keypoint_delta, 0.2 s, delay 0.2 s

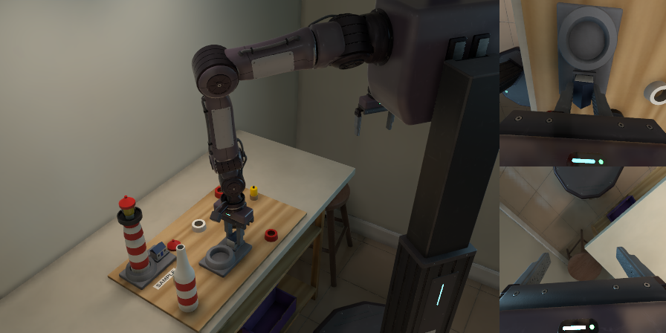R 402 807 1408, 0 100 0, -96 0 -30, 110. L -65 968 1052, 0 100 0, -82 0 58, 29. Base. Camera 1021, -1 56 83, 100 2 0

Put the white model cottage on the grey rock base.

R499499500500501500500501500 L499492501505501496498501501 B500500500
